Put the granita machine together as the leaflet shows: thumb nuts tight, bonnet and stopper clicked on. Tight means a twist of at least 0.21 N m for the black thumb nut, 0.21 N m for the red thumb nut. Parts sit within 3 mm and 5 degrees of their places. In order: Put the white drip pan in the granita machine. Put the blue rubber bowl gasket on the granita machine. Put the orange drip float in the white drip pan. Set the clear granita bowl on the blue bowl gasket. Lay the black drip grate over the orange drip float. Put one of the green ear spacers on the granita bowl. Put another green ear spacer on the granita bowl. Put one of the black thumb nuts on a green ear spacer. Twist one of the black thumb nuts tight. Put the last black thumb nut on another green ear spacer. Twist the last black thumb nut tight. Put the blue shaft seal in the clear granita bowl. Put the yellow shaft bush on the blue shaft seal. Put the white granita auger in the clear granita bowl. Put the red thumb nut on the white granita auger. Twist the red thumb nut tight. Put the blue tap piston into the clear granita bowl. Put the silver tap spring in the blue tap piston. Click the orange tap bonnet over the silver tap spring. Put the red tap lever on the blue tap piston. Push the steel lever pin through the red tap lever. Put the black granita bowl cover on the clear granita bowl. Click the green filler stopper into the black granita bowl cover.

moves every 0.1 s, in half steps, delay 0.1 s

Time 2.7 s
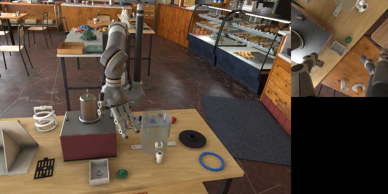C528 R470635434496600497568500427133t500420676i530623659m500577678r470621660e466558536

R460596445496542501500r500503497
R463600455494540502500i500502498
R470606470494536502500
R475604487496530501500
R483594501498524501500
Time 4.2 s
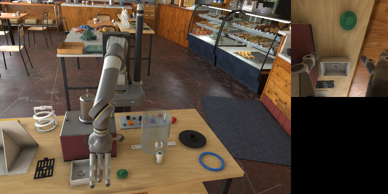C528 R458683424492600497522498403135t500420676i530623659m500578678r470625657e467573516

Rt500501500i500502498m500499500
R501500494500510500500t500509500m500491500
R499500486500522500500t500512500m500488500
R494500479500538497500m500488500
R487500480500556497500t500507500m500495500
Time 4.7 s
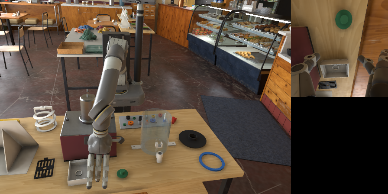C528 R458683422492600498510498401116t500428676i530622659m500568678r470625657e468575515

R477500487500566497500t500505500m500495500
R475500497499570496500t500506500m500495500
R475500504498568497500t500498500m500495500
R478500507498564497500t500508501i500499500m500480500r500495504
R479500509498562497500t500503499i500503497m500499500r500501500
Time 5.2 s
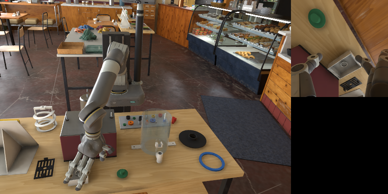C528 R452683420495600501448499415103t500433676i530622660m500560678r470624657e469579511

R476500508496562498500t500504499m500504500r500501499
R476500508496560498500i500505496
R478498507499556498500i500505496
R478500507499548498500
R481500505497538500500
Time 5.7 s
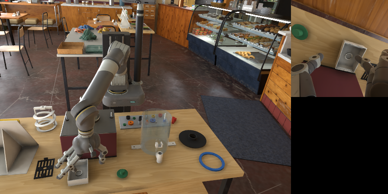C528 R445682422498600501410498457098t500438676i530624658m500559678r470624657e470579511

R485498504497526500500
R488500501499516498500
R493500500500508500500
R497500500
hold
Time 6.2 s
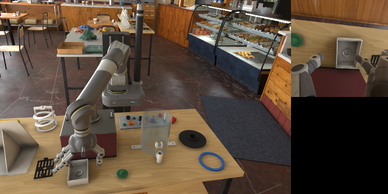C528 R442682423498600500403498476098t500438676i530623658m500560678r470624657e470578512

hold
hold
R492500499
R482500499
R470500498
R468500497
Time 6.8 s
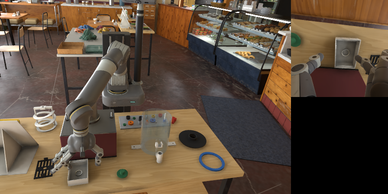C528 R440683423498600500403498475098t500438676i530623658m500560678r470624657e469579511

R472500496
R483500498
hold
R497500500
hold
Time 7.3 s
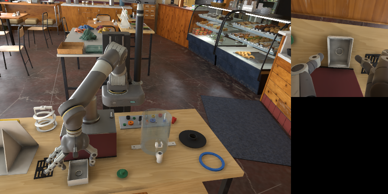C528 R434683422498600500403498475098t500438676i530623658m500560678r470624657e466580510

hold
hold
R498508501
R498518501
R498528501
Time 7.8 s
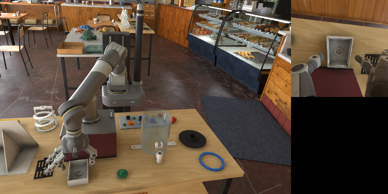C528 R434684422498600500403498475098t500438676i530623658m500560678r470624657e466580510

R500532500
R500526500
R500516500
R498508501
hold
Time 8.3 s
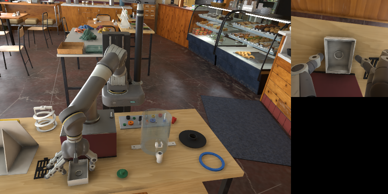C528 R434690422498600500403498475098t500438676i530623658m500560678r470624657e466583508

hold
Rt500505500m500496500
Rt500513500m500488500
Rm500488500
Rt500502500i500501499m500496500r500499501
Rt500504500i500498502m500491499r500495505
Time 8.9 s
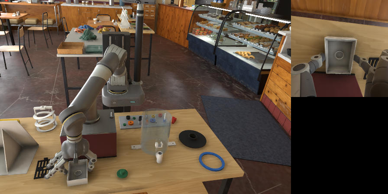C528 R434691422498600500403498475082t500446676i530623658m500552678r470624657e466583508

Rt500509499i500494505m500483498r500493506
Rt500511499i500491507m500483498r500493506
Rt500516499i500491507m500480498r500492506
Ri500494504r500492506
Ri500498502r500492506
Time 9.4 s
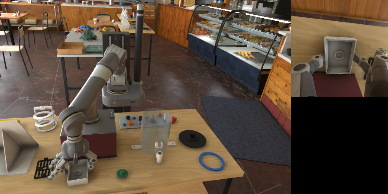C528 R434691422498600500403498475080t500447676i530611668m500550678r470616664e466583508

Rm500478497r500492505
R500496500i500501499r500493504
R503484500i500499501r500495503
R513470500500496500500i500496502r500494503
R538462503500488500500
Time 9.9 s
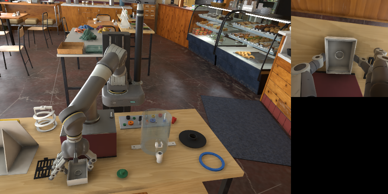C528 R434689422498600500403498475079t500448676i530608670m500550678r470605672e466582508

R565458508500478500500
R587450511500468500500i500496502r500496502
R599442514501458502500i500495502r500495502
R605440515501452502500
R606440517500448500500i500495502r500497501
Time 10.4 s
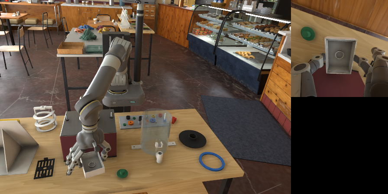C528 R453676424498600499412498452079t500448676i530601674m500550678r470598675e473574516

R605442518502444499500i500495502
R606444519503440500500
R607448518502436499500
R609450520502434499500
R607452521500432500500
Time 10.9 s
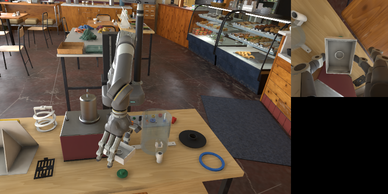C528 R483661429499600498452498412079t500448676i530595676m500550678r470595676e478566526

R610456524500430500500
R612458524502428499500
R611462523503428500500
R612468524501430502500
R611472526500430500500
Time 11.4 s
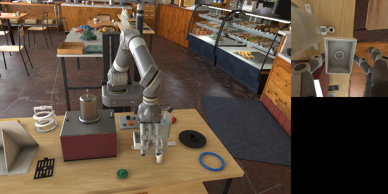C528 R514648436500600498520498402079t500448676i530595676m500550678r470595676e484565530

R610478528502430499500
R612486530502430499500
R614496530500432500500
R614506533500434500500
R610524534502436499500
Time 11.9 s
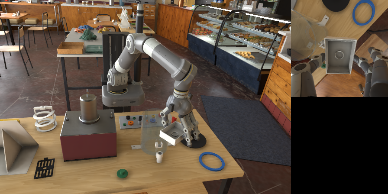C528 R545643443501600499578499437079t500448676i530595676m500550678r470595676e493570528

R597542534500440497500
R570564529499446498500
R541582524499452498500
R509598518500454500500
R480606513500456500500e488498494
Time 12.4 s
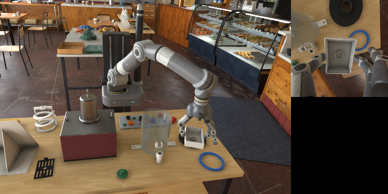C528 R569658452501600500599499488079t500448676i530595676m500550678r470595676e503578525

R461598508500462497500e478494491
R454584503500470497500
R460568501499478498500
R473554501499488498500
R487540503500494500500
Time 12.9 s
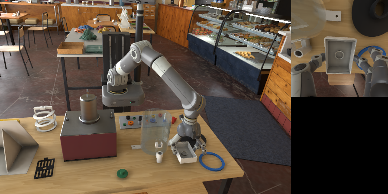C528 R560684454501600500597499522079t500448676i530595676m500550678r470595676e498578522

R494528499t500511499m500483498
R500516500t500504500m500494500
R498506501t500499500m500501500
Rt500499500m500501500
hold
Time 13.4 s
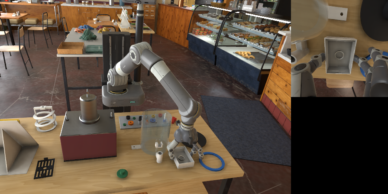C528 R558691454501600501597499525082t500447676i530595676m500551678r470595676e498579521

R500492500
R500480500
R500470500
R500466500
R500472500t500498500i500505497m500502500r500506497
